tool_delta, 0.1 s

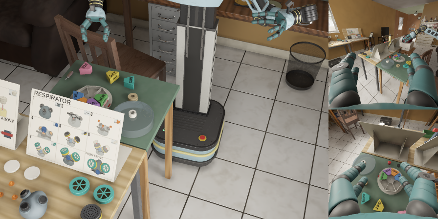R -309 1107 1532, -3 64 -77, -100 1 4, 74, tips 19 -45 131, 19 45 131, -19 45 131, -19 -45 131. L 405 1009 1476, -94 7 -33, -33 2 94, 112, tips 19 66 131, 19 -66 131, -19 -66 131, -19 66 131. Base. Camera 1451, 0 71 70, 100 0 0

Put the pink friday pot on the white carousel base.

R420531511492486507501t500500500i500500500m500499500r500500500 L500500500 B500500500
